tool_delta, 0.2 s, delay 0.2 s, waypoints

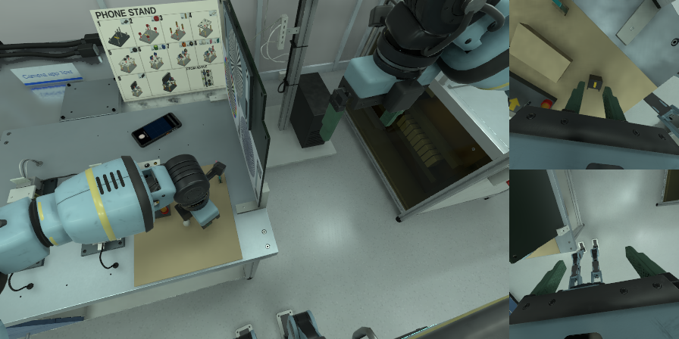R 188 306 267, 0 100 0, 95 0 30, 110. L -112 603 202, 0 100 0, 65 0 -76, 34. Base. Camera 655, 3 87 50, 100 -4 0

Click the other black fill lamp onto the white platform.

R500500501 L500501505500500500500 B500500500
